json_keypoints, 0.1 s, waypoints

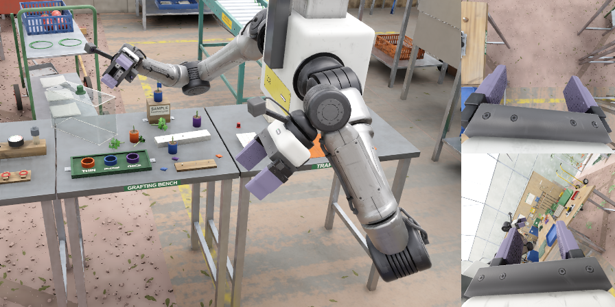R 506 -115 487, 24 96 15, 62 -3 -78, 56. L 301 482 528, 70 -1 -71, -9 -99 -7, 94. Camera 547 1211 1020, -23 -83 -51, -97 24 5
{"right": {"points": [477.1, -229.9, 469.5, 482.6, -113.5, 517.1, 529.6, -116.1, 457.5]}, "left": {"points": [216.4, 483.5, 613.1, 295.3, 425.2, 523.5, 305.9, 538.4, 531.7]}}

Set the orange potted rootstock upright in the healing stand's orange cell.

{"right": {"points": [465.1, -275.5, 439.1, 497.6, -169.1, 498.0, 542.6, -176.3, 437.2]}, "left": {"points": [216.6, 483.2, 613.0, 295.5, 425.0, 523.4, 306.0, 538.3, 531.6]}}
